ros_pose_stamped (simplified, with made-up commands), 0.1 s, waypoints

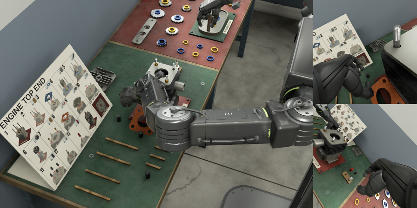R 450 -296 1072, 0 1 -100, 97 25 1, 16, tips 13 19 104, 13 60 105, 5 36 62, -8 34 55, -18 33 50. L 604 44 918, -1 -29 -96, -100 2 1, 21, tips 14 -16 91, 14 -62 92, 5 -37 62, -8 -34 56, -18 -33 50. Base. Camera 171 929 1954, 25 -64 -73, -93 -37 1
right_pose: {position: {x: 0.4498, y: -0.2960, z: 1.0724}, orientation: {x: -0.611, y: -0.791, z: -0.004, w: 0.001}}
right_gripper: {position: 0.0162}
right_thumb: {thumb_x: 0.0131, thumb_y: 0.0192, thumb_z: 0.1041}
right_index: {index_x: 0.0128, index_y: 0.0597, index_z: 0.1051}
right_middle: {middle_x: 0.0051, middle_y: 0.0363, middle_z: 0.0618}
right_ring: {ring_x: -0.0084, ring_y: 0.0341, ring_z: 0.0550}
right_little: {little_x: -0.0181, little_y: 0.0329, little_z: 0.0498}
left_pose: {position: {x: 0.6041, y: 0.0437, z: 0.9184}, orientation: {x: 0.695, y: -0.705, z: 0.097, w: 0.106}}
left_gripper: {position: 0.0207}
left_thumb: {thumb_x: 0.0135, thumb_y: -0.0162, thumb_z: 0.0908}
left_index: {index_x: 0.0136, index_y: -0.0623, index_z: 0.0916}
left_middle: {middle_x: 0.0052, middle_y: -0.0366, middle_z: 0.0620}
left_ring: {ring_x: -0.0084, ring_y: -0.0335, ring_z: 0.0556}
left_little: {little_x: -0.0183, little_y: -0.0327, little_z: 0.0505}
base: {forward: 0.0000, left: 0.0000, turn_left: 0.000}

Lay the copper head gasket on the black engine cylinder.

right_pose: {position: {x: 0.4490, y: -0.2959, z: 1.0718}, orientation: {x: -0.610, y: -0.792, z: -0.003, w: 0.001}}
right_gripper: {position: 0.0164}
right_thumb: {thumb_x: 0.0133, thumb_y: 0.0185, thumb_z: 0.1043}
right_index: {index_x: 0.0128, index_y: 0.0599, index_z: 0.1050}
right_middle: {middle_x: 0.0048, middle_y: 0.0368, middle_z: 0.0616}
right_ring: {ring_x: -0.0084, ring_y: 0.0340, ring_z: 0.0550}
right_little: {little_x: -0.0179, little_y: 0.0330, little_z: 0.0499}
left_pose: {position: {x: 0.6045, y: 0.0482, z: 0.8484}, orientation: {x: 0.690, y: -0.701, z: 0.128, w: 0.131}}
left_gripper: {position: 0.0203}
left_thumb: {thumb_x: 0.0136, thumb_y: -0.0160, thumb_z: 0.0908}
left_middle: {middle_x: 0.0052, middle_y: -0.0366, middle_z: 0.0621}
left_ring: {ring_x: -0.0085, ring_y: -0.0341, ring_z: 0.0551}
left_little: {little_x: -0.0181, little_y: -0.0327, little_z: 0.0506}
